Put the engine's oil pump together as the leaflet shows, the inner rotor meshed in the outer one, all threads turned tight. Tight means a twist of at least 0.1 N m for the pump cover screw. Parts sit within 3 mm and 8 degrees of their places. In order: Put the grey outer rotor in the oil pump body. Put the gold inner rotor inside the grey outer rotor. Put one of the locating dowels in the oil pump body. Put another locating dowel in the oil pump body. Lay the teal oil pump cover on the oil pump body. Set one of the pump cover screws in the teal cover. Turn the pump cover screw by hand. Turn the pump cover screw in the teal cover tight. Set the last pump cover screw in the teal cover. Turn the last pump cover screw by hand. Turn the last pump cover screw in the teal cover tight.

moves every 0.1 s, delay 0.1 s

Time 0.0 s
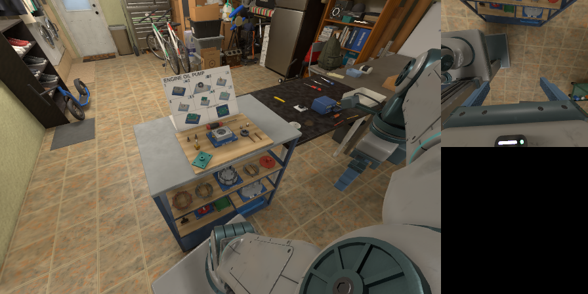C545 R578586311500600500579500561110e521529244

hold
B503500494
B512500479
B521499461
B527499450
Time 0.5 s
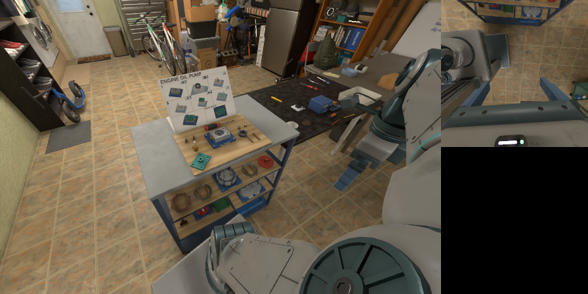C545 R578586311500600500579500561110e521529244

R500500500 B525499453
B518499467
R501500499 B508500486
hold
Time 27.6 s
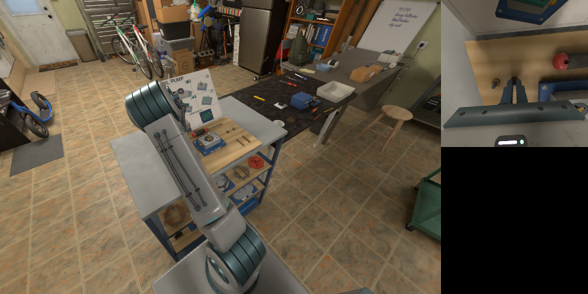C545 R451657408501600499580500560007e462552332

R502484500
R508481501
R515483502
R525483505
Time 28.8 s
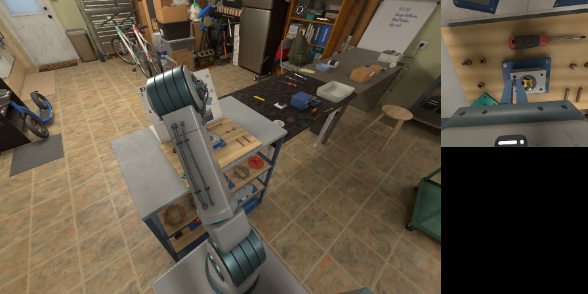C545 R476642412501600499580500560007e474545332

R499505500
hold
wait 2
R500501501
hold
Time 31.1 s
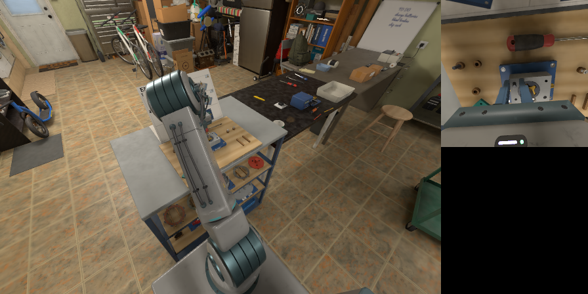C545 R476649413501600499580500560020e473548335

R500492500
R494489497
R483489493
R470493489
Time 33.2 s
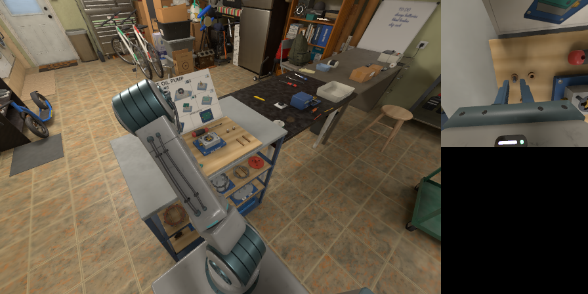C545 R442653401501600499581500559023e459550326

R500510500
R500506500
R500503500
R500501500
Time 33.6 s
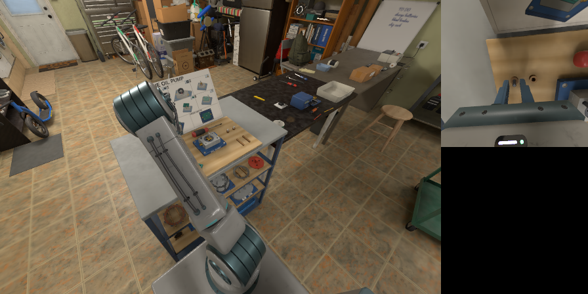C545 R442656401501600499581500559023e459551327

hold
R500500501500500500477
hold
hold
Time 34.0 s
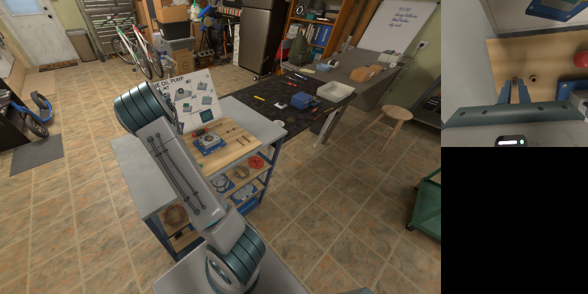C545 R442656401501600499581500559007e459551327

hold
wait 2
R500492499
R502484500
R510481502
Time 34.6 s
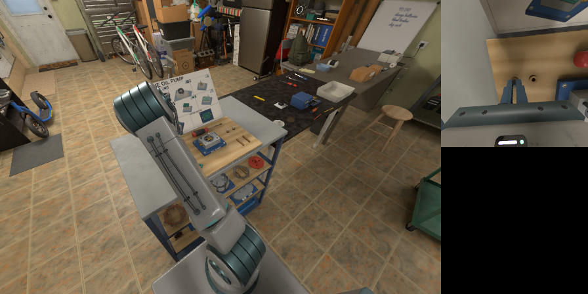C545 R442654401501600499581500559007e460550326

R519482504
R530479508
R539476510
R543475511
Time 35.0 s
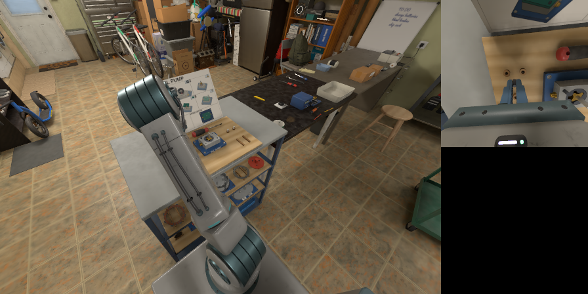C545 R452645404500600499581500559007e467545326

R544477511
R545479511e516493502
R545481511
R546484512
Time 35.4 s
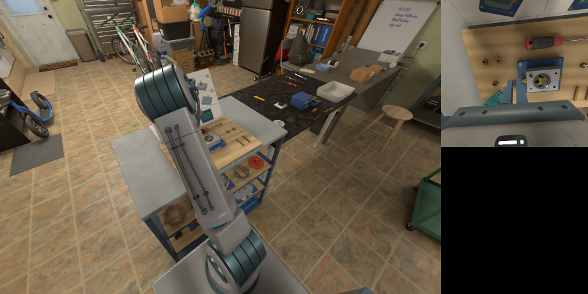C545 R471636408500600499581500559007e475541327

R548490512500500499500
R546501512
R541512511
R527521508
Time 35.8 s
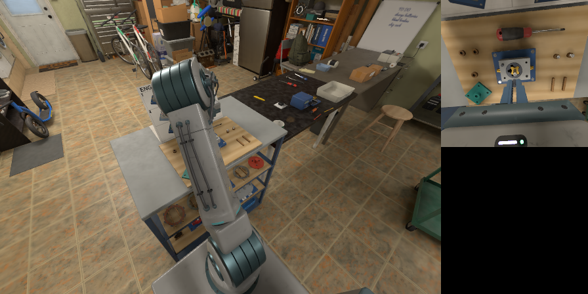C545 R491633413501600499580500559007e482542332

R513524504
R503519501
R500512500
R500506500
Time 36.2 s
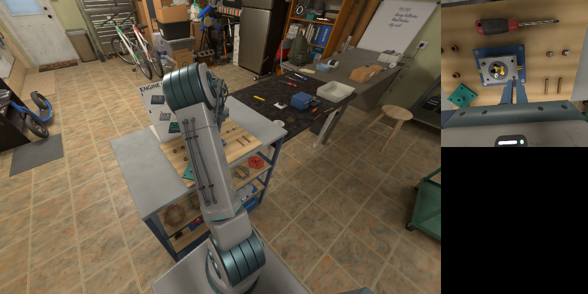C545 R496642415501600499581500559007e483545336

R500504499
hold
hold
hold
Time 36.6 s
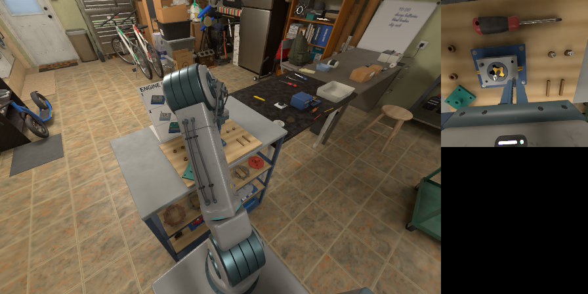C545 R496644414501600499581500559007e482545336

R500501500
R499502500
R499503499
R500503499
R500503500
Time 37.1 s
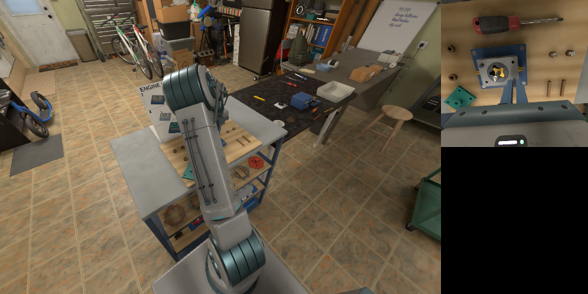C545 R496645414501600499581500559007e482545336

R500505500
R500506500
R500506500
R500505500
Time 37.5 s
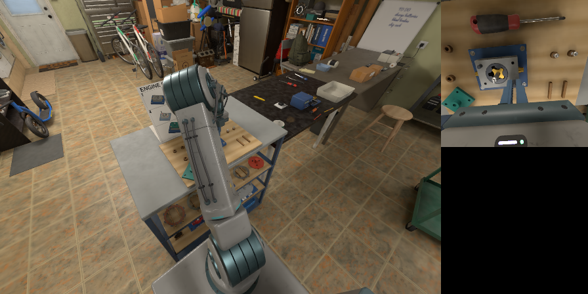C545 R496647414501600499581500559007e482546337

R500505500
R500506500
R500504500
R500502500
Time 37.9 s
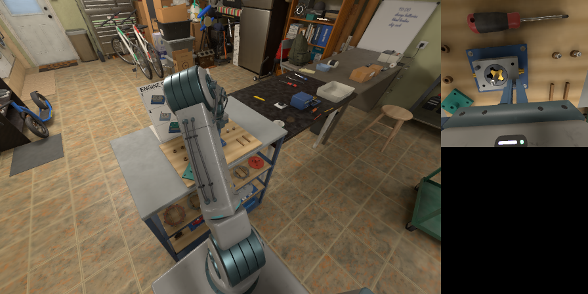C545 R496649414501600499581500559007e482547338

R500500500
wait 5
R500500500500500500513
hold
hold
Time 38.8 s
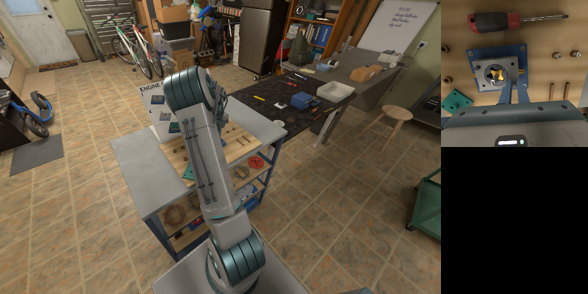C545 R496649414501600499581500559020e482547338

hold
R500497500
R500492500
R497489495500499500500
R492489487500497500500
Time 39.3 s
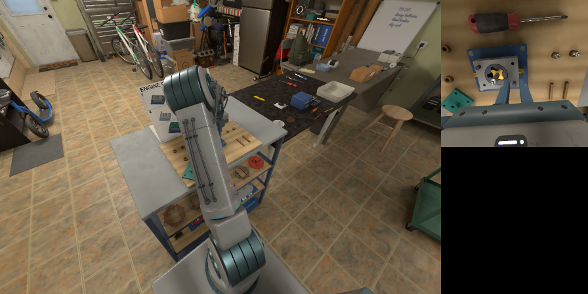C545 R496647414501600499580500559020e482545336

R486492476500495500500
R480496466500493500500
R475499460500491500505
R474502458500491501500
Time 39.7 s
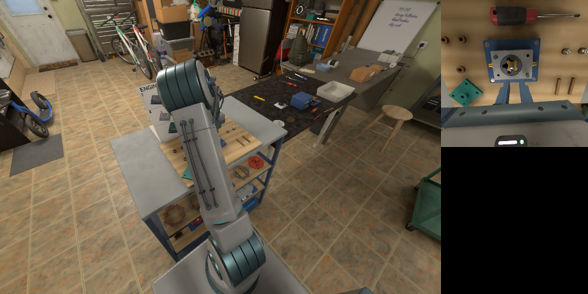C545 R489644403501600500575500566022e482538325

R474504458500492500505
R475505459500492500500
R475506459500491500505
R475508459499491500500
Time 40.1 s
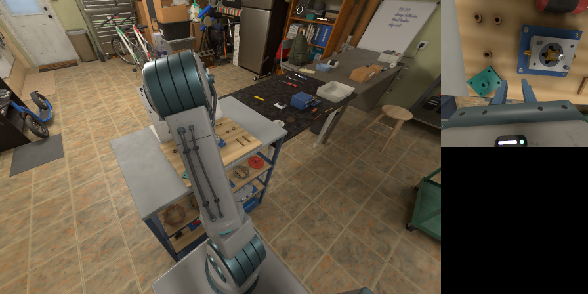C545 R478646385501600500566499575035e482531313

R477509464499493500505
R483509472500494500500
R489509482500496501500
R495509493e494502500
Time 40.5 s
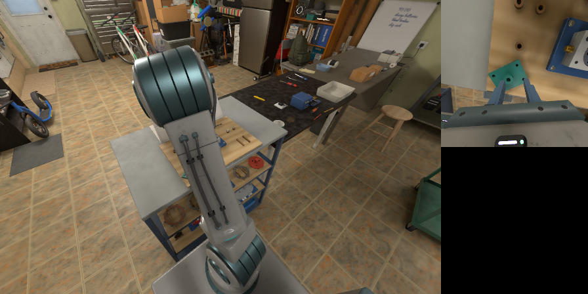C545 R469649371501600500558499582040e482529307

R499508499
R500506500
hold
hold
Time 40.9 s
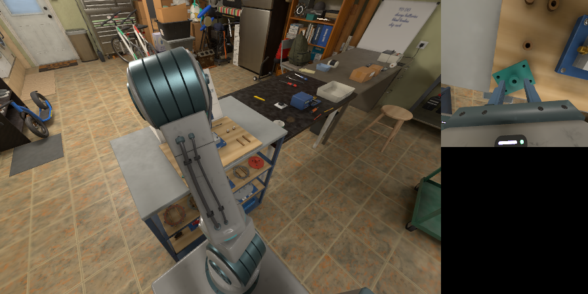C545 R468652370500600500557500582040e480530308

R500501501
hold
R500500500
hold
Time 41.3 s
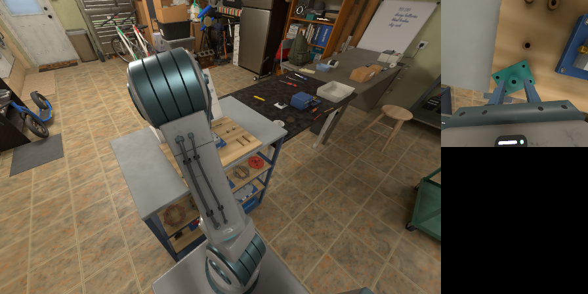C545 R468653370500600500557500582040e480530308

hold
R501503499
R501507499
R500510499
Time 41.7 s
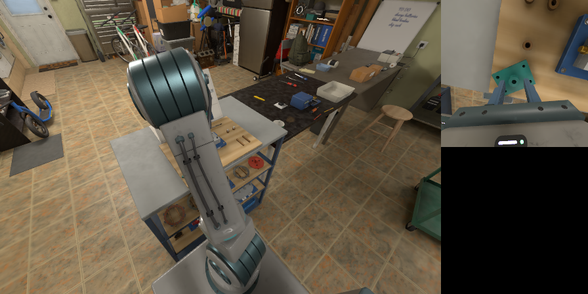C545 R468653369500600500557500582040e480531309

R500510499
R500508499
R500505500500499500500
hold
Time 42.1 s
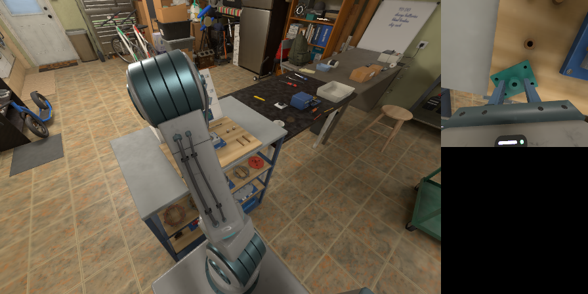C545 R468657369500600500557500582040e479532311

hold
R500500500500500500471
hold
hold
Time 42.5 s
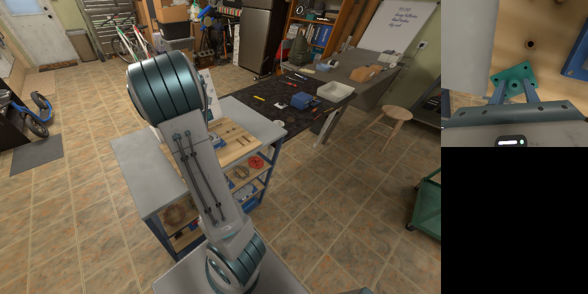C545 R468657369500600500557500582024e478532311

hold
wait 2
R500495500
R501489501500501500500
R503483507500505500500
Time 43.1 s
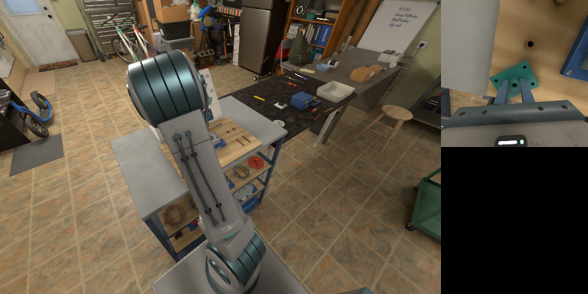C545 R469655369500600500557500582024e480531310

R506480515500509500500
R510477526500513500500
R514475535500517500500
R516476539500518500500
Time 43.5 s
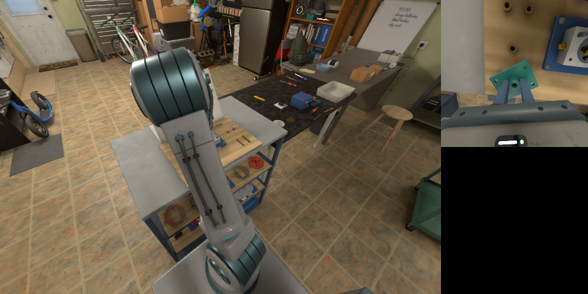C545 R472646380500600500571500570024e481531311

R516478540500518499500
R516479541500518499500
R516480542500518500500
R517482543501518500500
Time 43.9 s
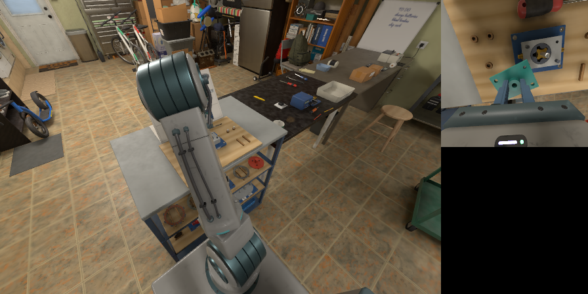C545 R480637397501600499588500548024e479535319

R516485541501517500500
R513492534500514500500
R510499525500511500500e494515519
R506505513501507500500
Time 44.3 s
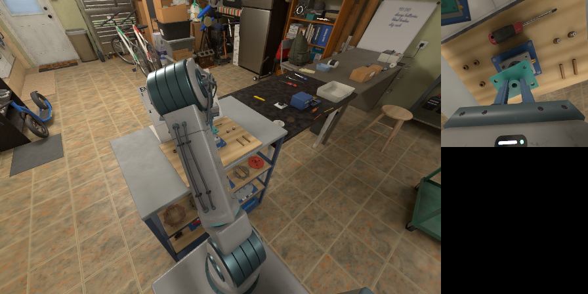C545 R486633412501600499596500528024e477542330

R501507503
R500505500
R500503500
R500502500
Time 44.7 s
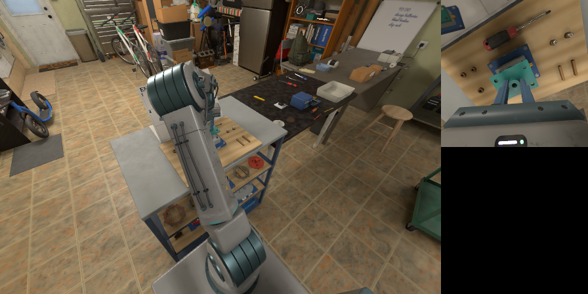C545 R486636413501600500597499526024e477543331

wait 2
R500500500
hold
R500501500
R500502500
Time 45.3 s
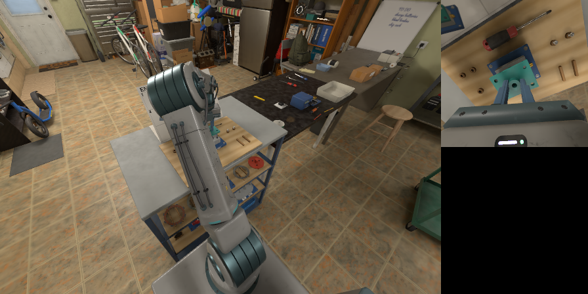C545 R486636413501600500597499526024e477543331

R500502500
R500503500
R500504500
R500505500
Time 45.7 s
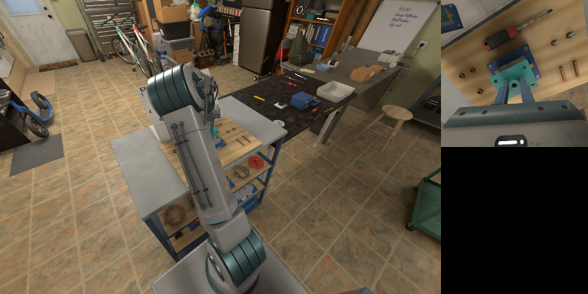C545 R486638413501600500597499526024e476544332

R500505500
R500505500
R500505500
R500505500
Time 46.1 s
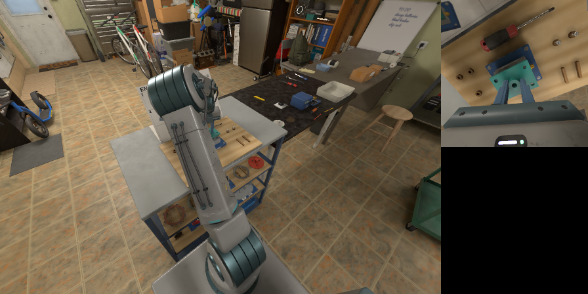C545 R486640413501600500597499526024e476545332

R500505500
R500506500
R500506500
R500505500
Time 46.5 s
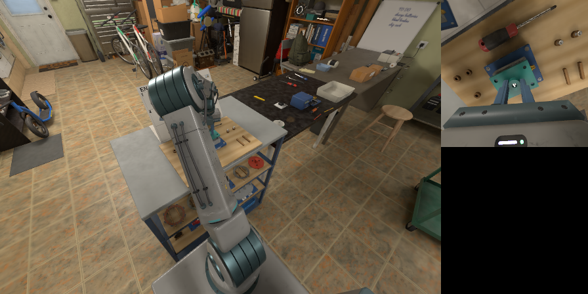C545 R486643413501600500597499526024e476545333

R500505500
R500505500
R500505500
R500505500
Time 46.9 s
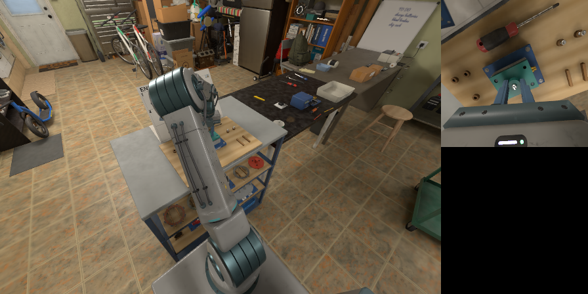C545 R486645413501600500597499526024e476546334

R500505499
R500503500
hold
hold
R500500500
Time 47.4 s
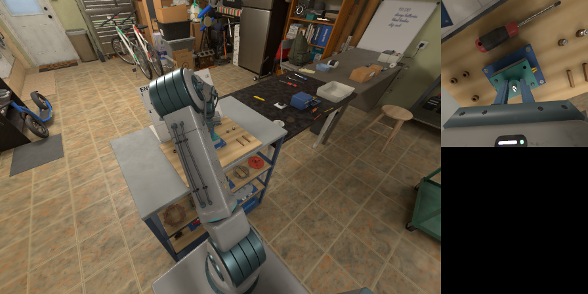C545 R486646414500600500597500526024e475547335

hold
hold
hold
R500500500500500500513
